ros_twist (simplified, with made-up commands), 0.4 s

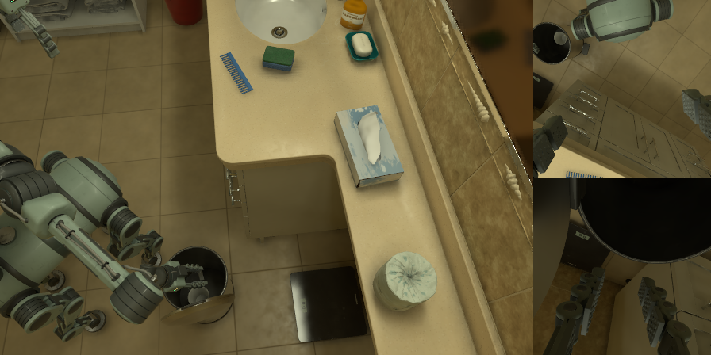R 222 -493 474, 46 -26 -85, 49 87 0, 40. L 332 -27 1167, 0 0 -100, 0 100 0, 116. Camera 123 -866 1831, 35 28 -89, 62 -78 0

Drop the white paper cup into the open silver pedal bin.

right_twist: {linear: {x: 0.008, y: -0.019, z: 0.157}, angular: {x: 0.00, y: 0.00, z: 0.00}}
right_gripper: {position: 0.061}
left_twist: {linear: {x: 0.000, y: 0.000, z: 0.000}, angular: {x: 0.00, y: 0.00, z: 0.00}}
left_gripper: {position: 0.116}
